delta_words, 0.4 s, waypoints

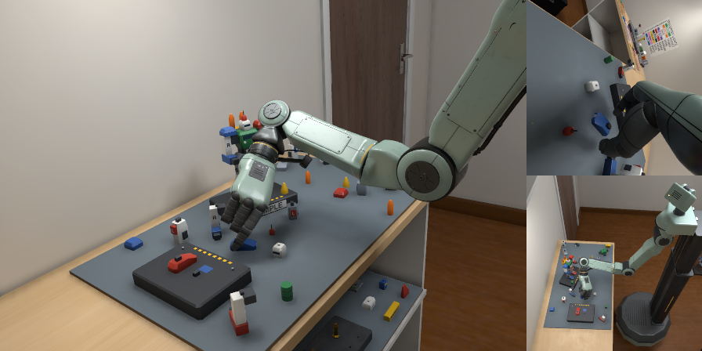R -87 434 793, -47 88 0, -7 -4 -100, 38, tips 21 16 149, 19 93 150, 8 52 89, -13 49 80. Base. Camera 476, -3 36 93, 100 8 0

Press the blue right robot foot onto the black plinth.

R up 17 near 1 tipnear 1 cw 25 tipright 4 close 3t499503500i500500500m500500500r500500500 B500500500
